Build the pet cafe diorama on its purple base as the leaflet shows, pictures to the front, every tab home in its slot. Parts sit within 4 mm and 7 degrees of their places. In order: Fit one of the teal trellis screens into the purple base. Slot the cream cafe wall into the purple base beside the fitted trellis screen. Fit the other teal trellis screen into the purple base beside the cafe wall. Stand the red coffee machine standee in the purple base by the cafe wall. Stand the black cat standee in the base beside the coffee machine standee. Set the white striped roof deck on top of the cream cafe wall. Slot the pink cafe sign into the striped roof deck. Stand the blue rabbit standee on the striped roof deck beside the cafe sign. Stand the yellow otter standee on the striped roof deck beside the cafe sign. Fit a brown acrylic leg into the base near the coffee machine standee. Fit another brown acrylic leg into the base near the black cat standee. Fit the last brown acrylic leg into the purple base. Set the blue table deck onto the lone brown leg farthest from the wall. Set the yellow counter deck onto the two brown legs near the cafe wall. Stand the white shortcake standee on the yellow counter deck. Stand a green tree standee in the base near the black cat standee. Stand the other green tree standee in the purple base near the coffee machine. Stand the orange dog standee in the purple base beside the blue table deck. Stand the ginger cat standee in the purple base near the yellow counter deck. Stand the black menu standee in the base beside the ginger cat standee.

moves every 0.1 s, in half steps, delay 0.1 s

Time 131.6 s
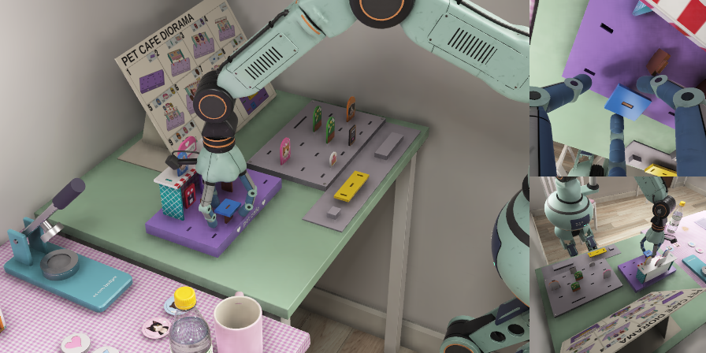C535 R475734558500600500549500587058t500459646i529516648m468517648e545620550

Ri504502499m497503499
Ri504502500m497503499
Ri505503500m496503499
Ri505503500
R500498500t500495500i506504500m495503500
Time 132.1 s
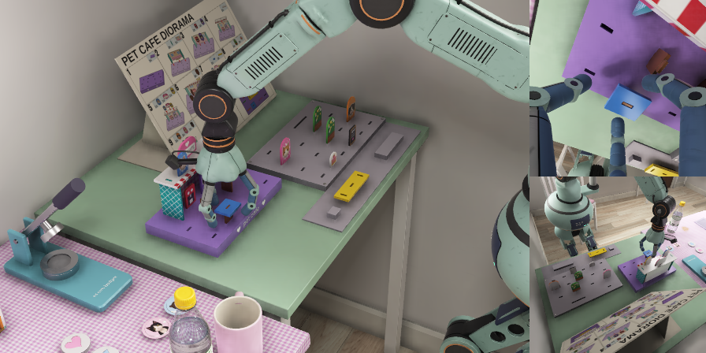C535 R475734558500600500549500587066t500459646i535520647m464521647e545620550

R500488500t500483500i515509500m486508500
R502476501t500472500i524514499m477513500
R512464503500498500500t500474500i528515499m477513500
R525458509500494500500i517509499
R545466516500482500500t500492499i507504499
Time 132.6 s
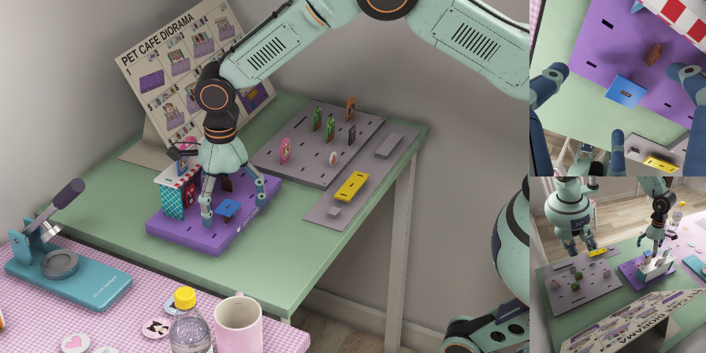C535 R477729559500600500548500588123t500430647i561535647m441534647e547617550

R562478523500470500500t500497500
R568486524501464498500
R566492524501462498500
R560496522501464498500
R558498522500464500500
